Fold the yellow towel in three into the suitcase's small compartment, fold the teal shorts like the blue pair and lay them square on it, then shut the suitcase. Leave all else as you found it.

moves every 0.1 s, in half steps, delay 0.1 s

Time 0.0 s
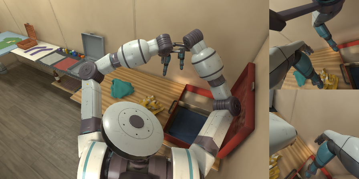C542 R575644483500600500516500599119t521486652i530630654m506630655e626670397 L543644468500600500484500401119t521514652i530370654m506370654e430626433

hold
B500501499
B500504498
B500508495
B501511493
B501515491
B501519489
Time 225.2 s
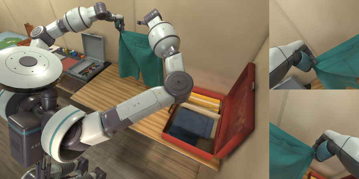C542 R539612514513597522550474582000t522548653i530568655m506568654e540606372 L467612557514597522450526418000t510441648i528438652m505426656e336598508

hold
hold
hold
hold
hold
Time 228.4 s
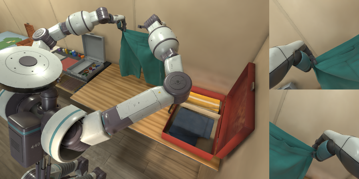C542 R543615526521591536547459578000t523551653i532568655m507565653e540611376 L472615568522591535453542422000t510441648i528439652m505426656e336603509

R511510528510500494500t503535483 L508508527510498494500e501514504
R508510527510500494500 L510508529510500494500e501514504
R508510525509500495500 L508508527509500495500
R506506516 L503504519
L500502506
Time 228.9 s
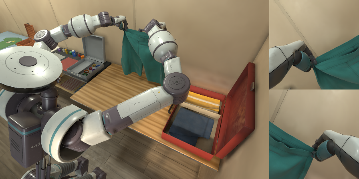C542 R545617533525587542545451574000t523551653i532568655m507565653e540614379 L474617575526587542455549426000t510441648i528439652m505426656e337606510

L499500499501500499500
hold
L497498500
hold
hold
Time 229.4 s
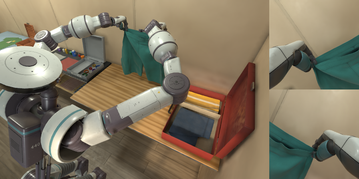C542 R545617533525587542545451574000t523551653i532568655m507565653e540614379 L474617575526587542455550426000t510441648i528439652m505426656e337606510

R503500500 L500500503
R504498502 L503500503 B498500500
R504498504 L504498504 B496500500
R504498504 L504498507 B495500500
R505496506501500499500 L504496507 B494501500
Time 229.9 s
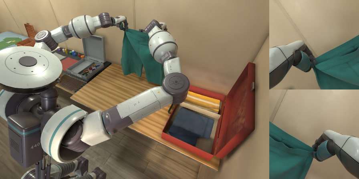C542 R546618533525587542545451574000t523551653i532568655m507565653e539614379 L475617576526587542455550426000t510441648i528439652m505426656e337607509

R509498510 L509498510 B493501501
R512500513e495494510 L510498515 B492500501
R513500515 L513500515 B491500501
R515498514 L515498514 B489501500
R516498515 L515496516 B488501500
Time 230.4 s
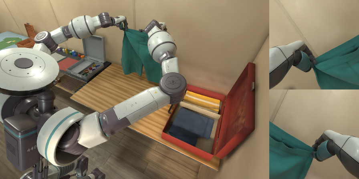C542 R546618533525587543545450574000t523551653i532568655m507565653e534613378 L475617576526587542455550426000t510441648i528439652m505426656e338607506

R515498516 L514496519 B487501500
R517498519500502500500 L516496521e524494497 B487501501
R520500522 L517500522 B486501501
R520498522 L518498524 B485501501
R520500522 L521500524 B484501501
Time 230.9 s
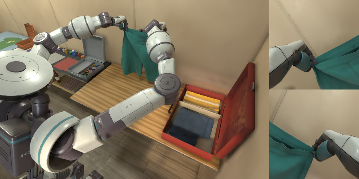C542 R546618533525587542545451574000t523551653i532568655m507565653e528614378 L474617576526587542455550426000t510441648i528439652m505426656e340607499

R520496522 L521496524 B484500501
R521496521e487492522 L521498524 B484500501
R523498523 L523498525e533498495 B484501500
R523500525 L521500527 B484502500
R521496527 L521494527 B483501501
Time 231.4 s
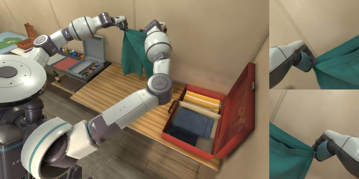C542 R546617533525587543545450574000t523551653i532568655m507565653e519612378 L475616576526587542455550426000t510441648i528439652m505426656e344607491

R520502525 L520504528 B483501501
R523498523 L523498525 B484501501
R523498523 L521496524 B484501501
R524498524501502499500 L523498525 B484501501
R520498522 L521500524 B485501501
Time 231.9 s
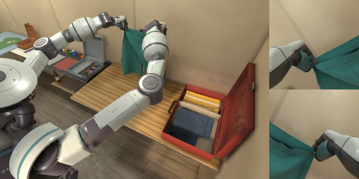C542 R546618533525587542545451574000t523551653i532568655m507565653e509613379 L474617576526587542456550425000t510441648i528439652m505426656e349609481

R519498521 L518500524 B486501501
R517500522 L517498522 B486501501
R517500519 L517498522 B487501500
R516498518 L516498518500502500500e533496486 B488500500
R516496515 L515498516 B489500500
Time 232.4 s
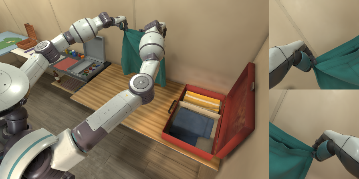C542 R545618534525587543545450574000t523551653i532568655m507565653e499614381 L474617576526587542456550425000t510441648i528439652m505426656e355610472

R515498514 L513498515 B489501501
R513496512 L512500513 B491501501
R506498513 L508498515 B492500500
R506498510 L506498513 B493500500
R509502508 L508502509 B495500500
